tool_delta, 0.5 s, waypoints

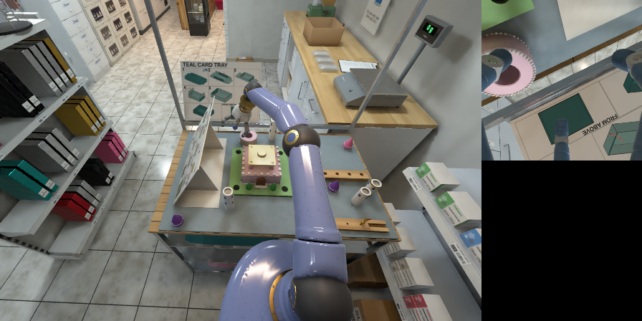R -24 619 748, -29 90 33, -59 -43 68, 111, tips 0 -63 147, 55 32 147, -55 32 147. Base. Camera 757, 0 77 64, 100 0 0

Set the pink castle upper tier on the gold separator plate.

R451479462501500500501t500500500i500500500m500500500 B500500500
